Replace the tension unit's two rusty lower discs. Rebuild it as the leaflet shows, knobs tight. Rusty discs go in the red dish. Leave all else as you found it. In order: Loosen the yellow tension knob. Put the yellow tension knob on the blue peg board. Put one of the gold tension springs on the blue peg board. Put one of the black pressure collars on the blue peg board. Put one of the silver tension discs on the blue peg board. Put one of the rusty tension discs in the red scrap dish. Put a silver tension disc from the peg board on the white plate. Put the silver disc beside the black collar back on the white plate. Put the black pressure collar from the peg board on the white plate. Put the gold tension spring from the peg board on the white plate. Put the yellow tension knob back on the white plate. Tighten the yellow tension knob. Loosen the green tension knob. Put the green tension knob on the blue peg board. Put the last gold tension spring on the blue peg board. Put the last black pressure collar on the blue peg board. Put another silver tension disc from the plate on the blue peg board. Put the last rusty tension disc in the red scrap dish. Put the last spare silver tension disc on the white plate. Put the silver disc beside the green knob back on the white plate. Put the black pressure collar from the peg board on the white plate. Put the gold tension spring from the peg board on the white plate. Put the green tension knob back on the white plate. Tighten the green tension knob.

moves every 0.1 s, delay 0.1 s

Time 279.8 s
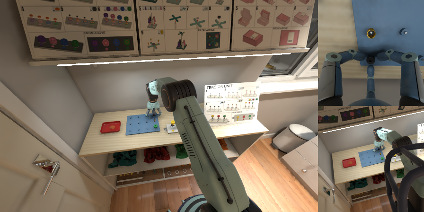C541 R490660406500600500407500538030t500477632i520512632m480511632e516558333 E475542

Rt500505500i496497500
Rt500504500i496497500m505498500
Rt500504500i496497500m505498500
Rt500504500i496498500m505497500
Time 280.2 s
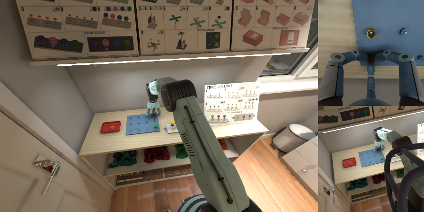C541 R490660406500600500407500538017t500484633i515508633m486508633e516558333 E475542

Rt500500499i499500499m501499499
Rt500501498i496498497m504498497
Rt500502497i495497496m505497496
Rt500504498
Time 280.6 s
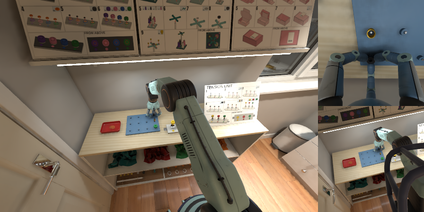C541 R490660406500600500407500538015t500484632i514508632m487508633e516558333 E475542

R500497500
R500491500i496498498
R500483500
R501476500
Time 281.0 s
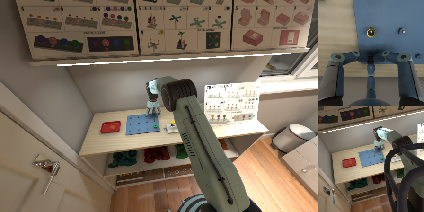C541 R490658406500600500407500538015t500484632i513508632m487508632e516557333 E475542

R504470498499500500500
R509468496
R518471494
R530476490
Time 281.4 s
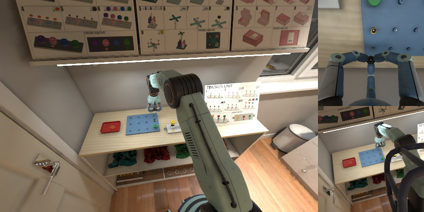C541 R494643405500600500407500538015t500484632i513508632m487508632e520548328 E475542

R540484486
R547492483
R550498482
R551499482
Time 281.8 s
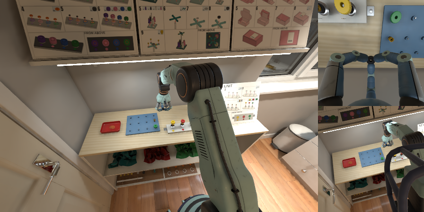C541 R511639399500600500407500538015t500484632i513508632m487508632e526539323 E475542

R551500481500501499500
R551500481
R552500481
R552499482i496496498m504497497
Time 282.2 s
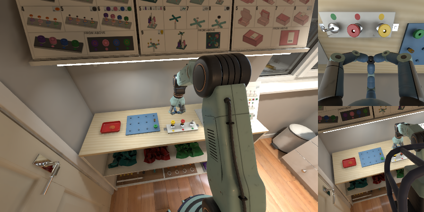C541 R536639389500600500408500539015t500484632i513508632m487508632e538529316 E475542

R547499484
R543500485
R535504487
R527509490
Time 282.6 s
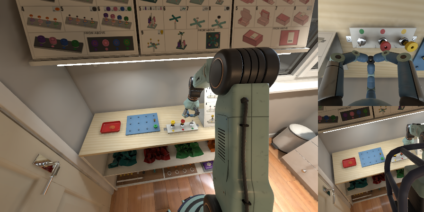C541 R553639383500600500408500539015t500484633i514507633m487508632e544526312 E475542

R516512495
R507512498
R501508500
hold
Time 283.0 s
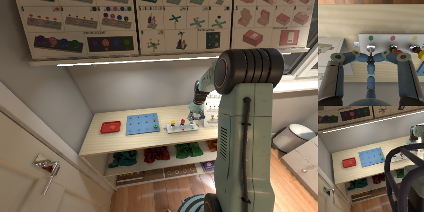C541 R559644380500600500408500539015t500484633i514507633m487508632e547527313 E475542

R499501500
hold
R500500500
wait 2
R500503500
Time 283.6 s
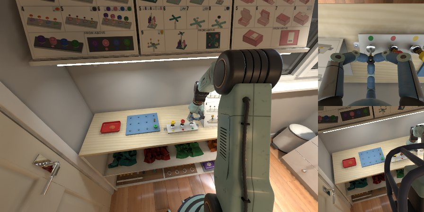C541 R558644381501600500408501539015t500484633i514507633m487508632e547527313 E475542

R500506499
R500508499m503496498
R501507500
R500505500
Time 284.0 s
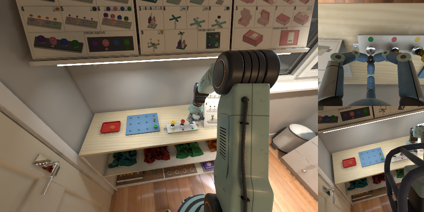C541 R558647380501600500408501539015t500484633i514507633m487507632e547528314 E475542

R500504500
R500503500
hold
hold
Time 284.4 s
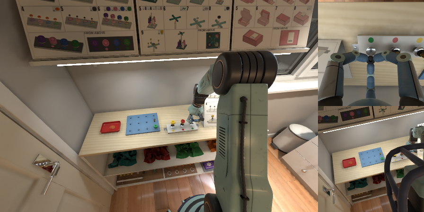C541 R559648380501600500408501539015t500484633i514507632m487507633e547529315 E475542

hold
R500505500
R500510500
R500513500
R500514500
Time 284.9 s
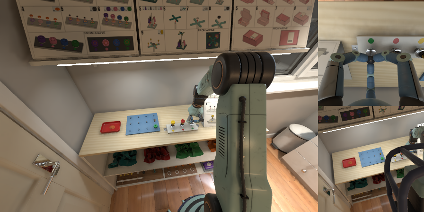C541 R559650380500600500408501539015t500484633i514507632m487507633e547530317 E475542

R500513499
R500509500
R500505500
hold
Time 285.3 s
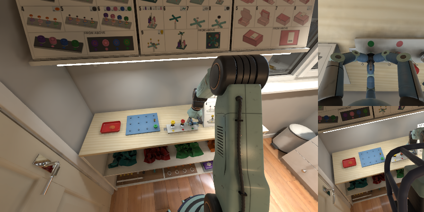C541 R559656380501600500408501539015t500484633i514507632m487507633e548532319 E475542

hold
Rt500502499i497498498m503498499
Rt500501499i499499499m501499499
Rt500499500i501500500m499501500
Rt500497500i503502500m497502500
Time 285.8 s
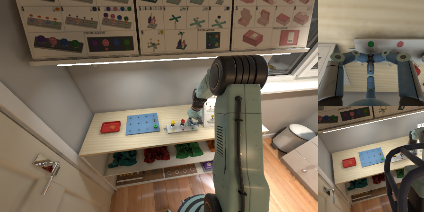C541 R559656380501600500408501539016t500483633i514507633m486507633e548532319 E475542

Rt500495500i505503500m495503500
Rt500492500i507504500m493504500
Rt500496500i505503500m495503500
Ri502502500m498502500
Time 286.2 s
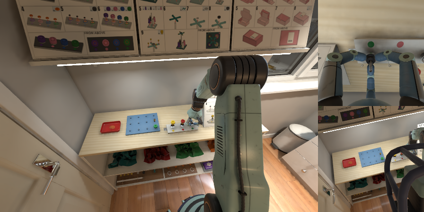C541 R559656380501600500408501539026t500478633i518510632m482510633e548532319 E475542

R500499500
R500494500
R500488500
R500479500
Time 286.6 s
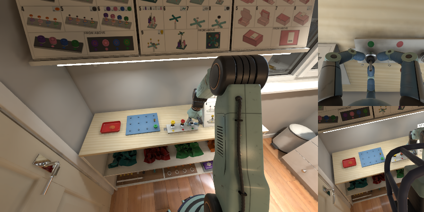C541 R559655380500600500408501539031t500476633i520512632m480512633e548532319 E475542

R499472500
R495470500
R488473502
R477482504
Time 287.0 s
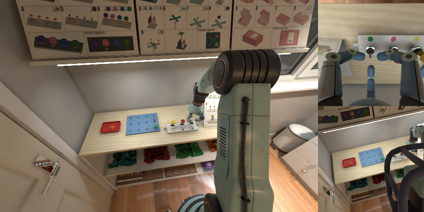C541 R558644380500600500408500539031t500477633i520512632m480512633e547527313 E475542

R466492506
R456498507
R449500508
R447500508500500501500
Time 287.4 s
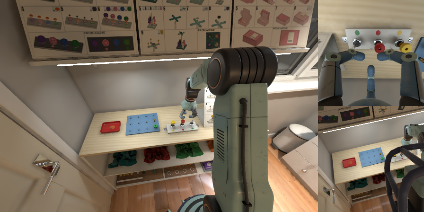C541 R544639383501600500408501539031t500477633i520512632m480512633e541526312 E475542

R448500507
R447500508
R447500508
R447500508
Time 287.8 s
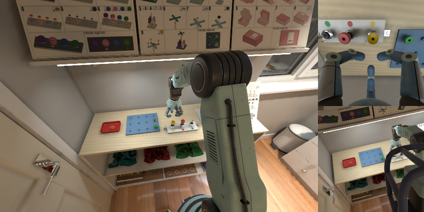C541 R521639386501600500408501539031t500477633i520512632m480512633e532529314 E475542

R449501507
R454507507
R462514506
R474520504
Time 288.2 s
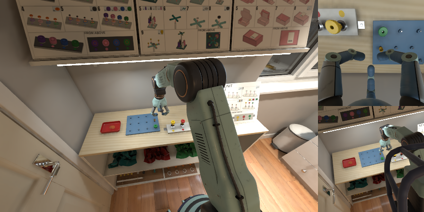C541 R497641390501600500408501539031t500477633i520512632m480512633e521537319 E475542

R487523502
R495519501
R499512500
R500506500
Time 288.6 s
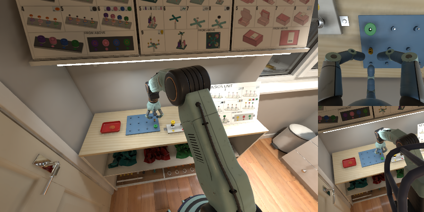C541 R492649391501600500408501539031t500477633i520512632m480512633e518541322 E475542

hold
hold
hold
R501505500t500502499i498499499m502499499
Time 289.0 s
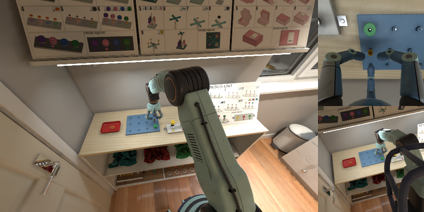C541 R492651391500600500408500539031t500477633i520512632m480512633e518541323 E475542

R501510500500499501500t500505499i496497498m505497498
R500515501t500502500i499499500m501499500
R500516501t500502499i497498499m503498499
R500513500t500499501i500500501m499500501
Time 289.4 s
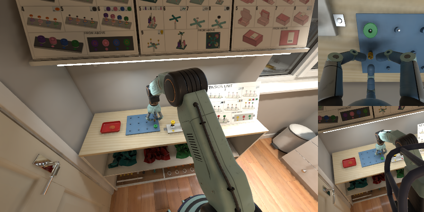C541 R492656391499600500407500538025t500480632i518510632m482510632e518543324 E475542

R500509500
R500505500i501501501m499501501
R500502500
hold
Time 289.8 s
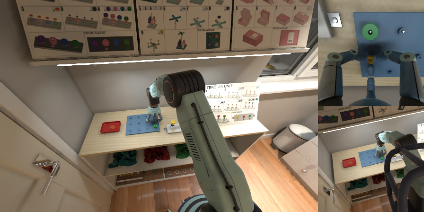C541 R492659391499600500407499538025t500479633i518510632m482510632e517545325 E475542

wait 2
Rt500505500i496498500m504498500
hold
Rt500505500i496498500m504497500
Rt500504500i496497500m504497500
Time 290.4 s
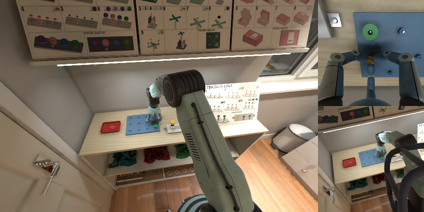C541 R492659391499600500407499538017t500484633i514509632m486508633e517545325 E475542

Rt500504500i496497500m504497500
Rt500504500i496497500m504498500
Rt500499500i499500500m502499500
Rt500501498i497499498m503499498
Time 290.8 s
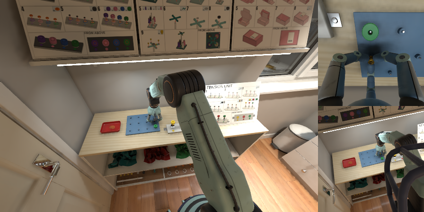C541 R492659391499600500407499538011t500487633i512507633m488507633e517545325 E475542

Rt500503497i495497496m505497496
Rm504498496
R500497500m504498497
R500492500
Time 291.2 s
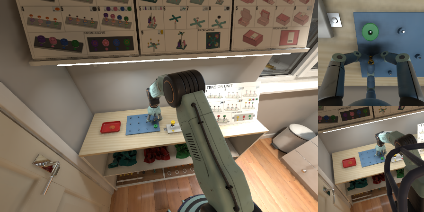C541 R492659391499600500407499538010t500487632i511507632m489506632e517545325 E475542

R501485500
R501478500
R504472499
R508470498
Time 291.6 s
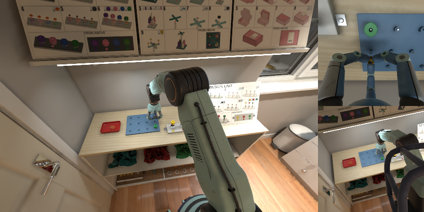C541 R492651391499600500407499538010t500487632i511506632m489506632e518542323 E475542

R517472498
R528476496
R538485494
R545493493
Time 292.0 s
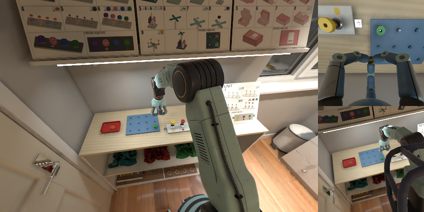C541 R504640389499600500407499538010t500487632i511506632m489506632e525533317 E475542

R549498493
R550500493
R550500493
R551500493
